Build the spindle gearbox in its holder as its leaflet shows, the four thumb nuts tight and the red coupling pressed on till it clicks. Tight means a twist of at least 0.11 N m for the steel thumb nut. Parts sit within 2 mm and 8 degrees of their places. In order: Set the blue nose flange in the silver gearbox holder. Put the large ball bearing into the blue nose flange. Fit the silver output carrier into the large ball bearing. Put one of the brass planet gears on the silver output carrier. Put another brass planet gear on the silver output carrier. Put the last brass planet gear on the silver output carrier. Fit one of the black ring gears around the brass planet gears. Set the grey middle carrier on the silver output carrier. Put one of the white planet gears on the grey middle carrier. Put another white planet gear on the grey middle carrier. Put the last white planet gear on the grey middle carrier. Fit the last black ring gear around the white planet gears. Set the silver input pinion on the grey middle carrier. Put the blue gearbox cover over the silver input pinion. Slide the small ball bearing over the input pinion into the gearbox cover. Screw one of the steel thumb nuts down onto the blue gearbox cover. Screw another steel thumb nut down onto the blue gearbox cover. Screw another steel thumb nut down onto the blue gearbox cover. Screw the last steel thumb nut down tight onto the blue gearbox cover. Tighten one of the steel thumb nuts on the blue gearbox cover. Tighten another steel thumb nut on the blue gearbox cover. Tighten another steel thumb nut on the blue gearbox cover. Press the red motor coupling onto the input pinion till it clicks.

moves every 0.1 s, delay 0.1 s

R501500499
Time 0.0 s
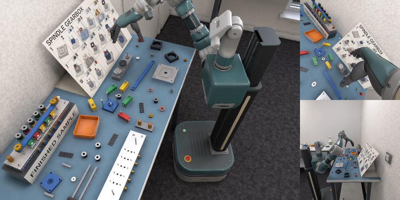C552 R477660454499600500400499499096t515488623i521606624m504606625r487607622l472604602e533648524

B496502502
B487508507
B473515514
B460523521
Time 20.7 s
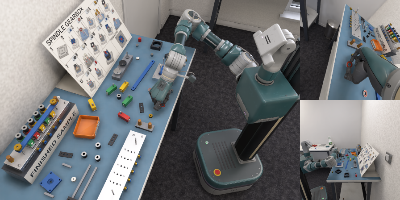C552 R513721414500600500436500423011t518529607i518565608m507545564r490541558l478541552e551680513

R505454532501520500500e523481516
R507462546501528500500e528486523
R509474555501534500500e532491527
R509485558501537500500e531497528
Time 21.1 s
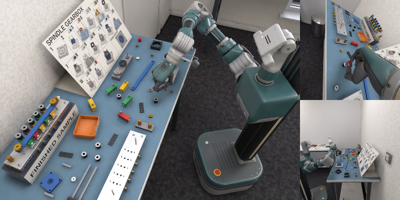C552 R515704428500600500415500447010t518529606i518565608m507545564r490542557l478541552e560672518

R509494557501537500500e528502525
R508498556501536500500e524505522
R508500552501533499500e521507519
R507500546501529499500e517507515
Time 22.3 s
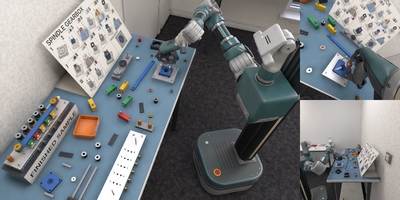C552 R520706468500600500405500530010t518529606i518565608m507545564r490542557l478541552e578677535

R501500499
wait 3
R502507500
R503516501
R503523501
R502523500
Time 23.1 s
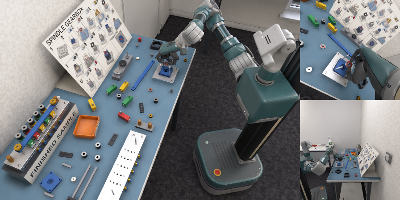C552 R521710469500600500404500530010t518529606i518565608m507545564r490542557l478541552e578679536

R502518499
R501513499
R501507499
hold
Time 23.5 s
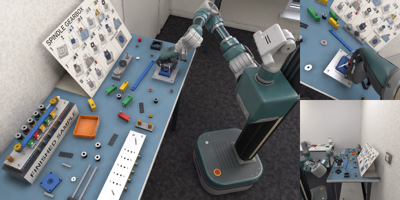C552 R521717469500600500404500530010t518529606i518565608m506545564r490542557l478541552e577682537

hold
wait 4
R501502499
R502504499
R502506499e503500502
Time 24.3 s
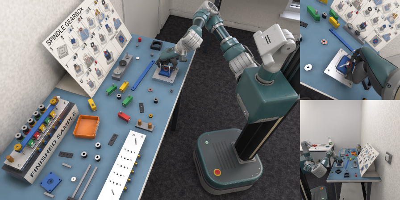C552 R521718469500600500404500530010t518529606i518565608m506545564r490542557l478541552e577683538

R501505499
R501503499
hold
hold
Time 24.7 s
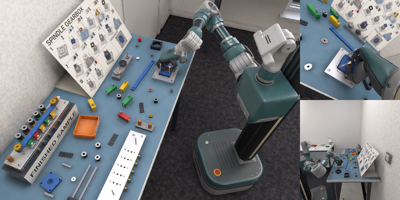C552 R521720469500600500404500530010t517530606i518565608m506545564r490542557l478541552e578682538

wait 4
Rt500502499i500498499
Rt500501500i500499500
Rt500499500i500501500
Rt500498500i500502500
Rt500497500i500503500
Rt500496500i500504500
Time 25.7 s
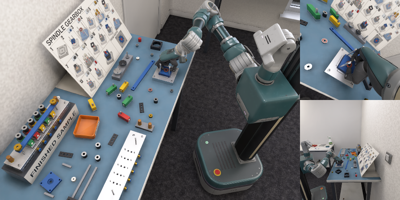C552 R521720469500600500404500530012t517528606i518566607m506545564r490542557l478541552e578682538

Rt499496500i499505500
Ri499505500
hold
Ri500502501
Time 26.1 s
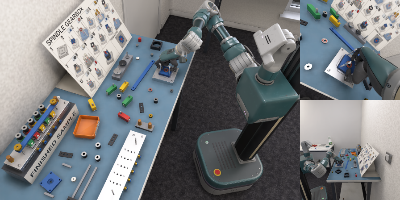C552 R521720469500600500404500530019t517524606i517571607m506545564r490542557l478541552e578682538

R501495499
R501486499
R501476499i500499500
R501470499i500498500
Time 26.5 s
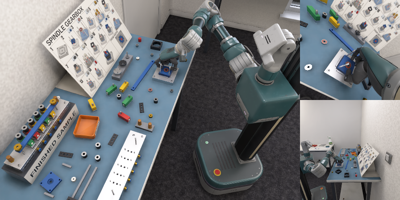C552 R521717469500600500404500530020t516524606i517573608m506545564r490542557l478541552e578682537

R501468500
R500467499
R501471499m500500502r500499501l500500501
R501476499m500499505r500500502l500500503
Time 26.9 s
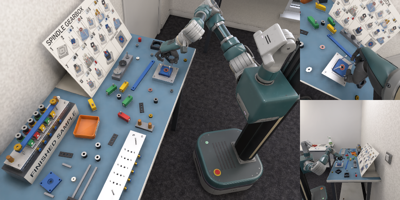C552 R521704469500600500404500530019t516524606i517571608m506545564r490542557l478541552e578678536

R501484500m500500506r500499506
R501492499m500500506l501498505
R501497499m500500505r500500503
Rr500500502
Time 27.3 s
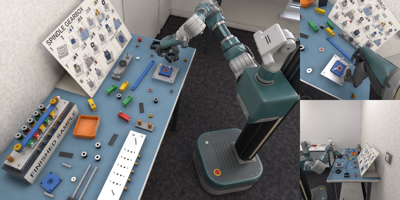C552 R521699469500600500404500530019t516524606i517571608m506544572r490541563l479540557e578675534

Rr500500502l500500502
hold
Rt501497504i499504505m499500504
Rt501489513i500514514m499504522
Rt500476517i503526516m498527543
Rt499470512i506528509m500552544r500499501
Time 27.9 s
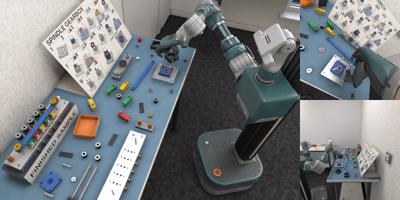C552 R521699469500600500405500530026t517520612i516577616m506543582r490541565l478539560e578675534

Rt499478504i506518502m500554526
Rt499489499i504507499m502533506
Rt499496499m501515500
Rm501506499
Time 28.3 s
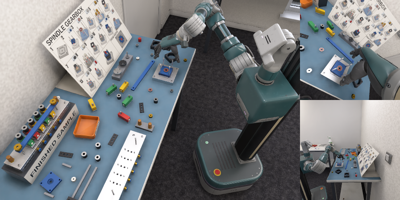C552 R521699469500600500405500530096t516490624i523605625m505600626r490540566l479539560e578675534

R500499499t499503501i500497501m501497500
R493496499500501500500t499509501i500491501m500489499e500496498
R483492499500502500500t500512501i500489501m500488500
R471492498500503500500t500512500i500489500m500488500
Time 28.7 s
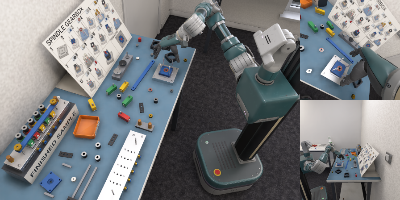C552 R520699469500600500405500530093t515492624i523601626m506599625r490540566l479539560e578674534

R460495497500503500500t500510499i500490499m500488500
R448498497500504501500t500512500i500490500m500489500
R440499497500505501500t500507500i500495500m500495500e476491476
R435500497500505501500t500505500i500495500m500497500e473491471
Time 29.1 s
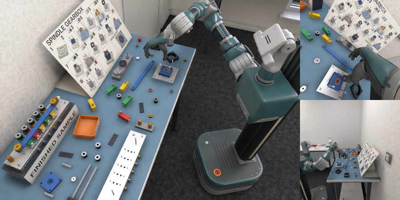C552 R505696468501600500406501534063t515508624i523586625m506584625r490540566l479539560e571671528

R434499497500505501500t500501500i500499500e471493467
R436502497500505501500t500505500i500497500m500496500r500501498l500500498e469498465
R440506497500505501500t500501500i501500500m500499500r500501500l501500500e471501465
R449512497500504502500t500505500i500497500m500498500r500500499l500500499
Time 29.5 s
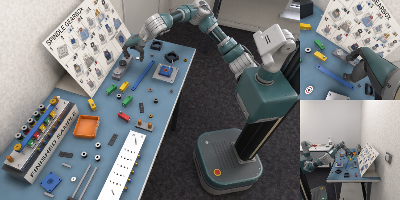C552 R479697467501600500409501541054t515513624i523583625m506580625r490540566l478539559e560668514

R459517498500503502500t500499500i500498500m500501500r500500501l500500501
R472521499500503502500
R483522499r500500501
R493518499
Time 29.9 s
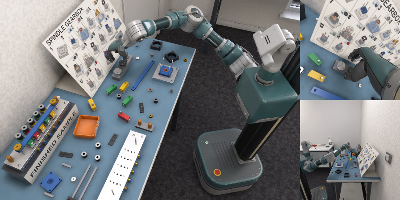C552 R461703467501600500411501545051t515514624i523580625m506580625r490541566l478539559e551671504

R498512499
R500506499
hold
hold
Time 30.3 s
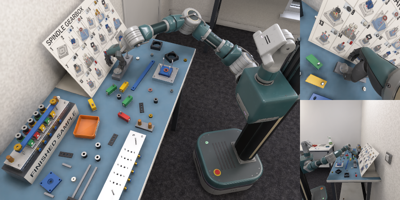C552 R459709467500600500411500546052t515513624i523580625m506580625r490540566l478539560e549673504

hold
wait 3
R503506500
R504513500
R504517500
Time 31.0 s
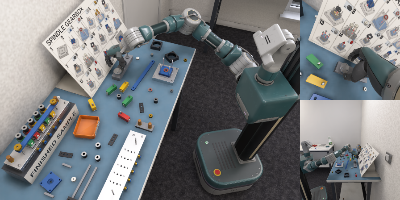C552 R459711467500600500411500546052t515513624i523580625m506580625r490540566l478539560e549673504

R502515499
R501511499
R501508499
hold
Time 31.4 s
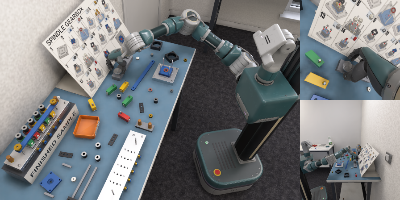C552 R459717467500600500411500546052t515513624i523580625m506580625r490540566l478539560e549676506

hold
hold
Rt500506500i500494500m500494500
Rt500511500i500489500m500489500
Rt500512500i500489500m500488500
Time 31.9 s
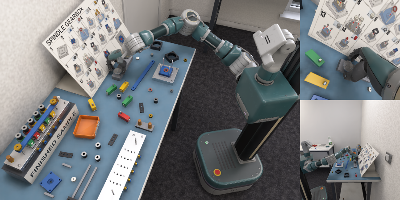C552 R459717467500600500411500546046t515516624i523577626m506577625r490540566l478539560e549676506

Rt500504499i500498499m500498499r500500499l501500499
Rt501507499i500498499m500499499r500500497l501500498
Rt501511498i499497499m500497498l501500497
Rt501510498i499496499r500500497
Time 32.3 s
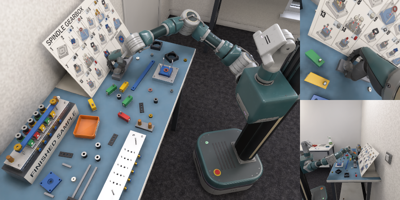C552 R459717467500600500411500546036t515522624i524572625m506572625r490540564l479539558e549676506

Rt500510498i499493499m500494499r500500497l500500497
Rr500500497
Rr500500497l500500498
Rt501510498r500500497l501501498
